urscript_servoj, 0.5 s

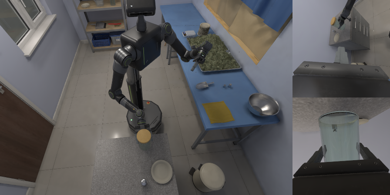R joints -13 18 100 -49 -42 76, 458 -481 124, 73 -62 -30, 65 76 0, 99. L joints 30 26 118 -89 97 -98, 459 112 406, 2 -87 -49, -43 44 -79, 0. Torso joints 921. Camera 735 -737 1153, -41 45 -80, 77 64 -4
servoj([-0.2301, 0.3224, 1.7401, -0.8639, -0.7295, 1.3225]) # right
rq_move(25) # right
servoj([0.5178, 0.4493, 2.0547, -1.5607, 1.6877, -1.7102]) # left
rq_move(255) # left
set_torso([0.921])

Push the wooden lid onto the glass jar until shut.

servoj([-0.2155, 0.2011, 1.9143, -0.6307, -0.6315, 0.8767]) # right
rq_move(48) # right
servoj([0.7021, 0.0377, 1.6975, -1.8071, 1.8794, -1.5454]) # left
rq_move(252) # left
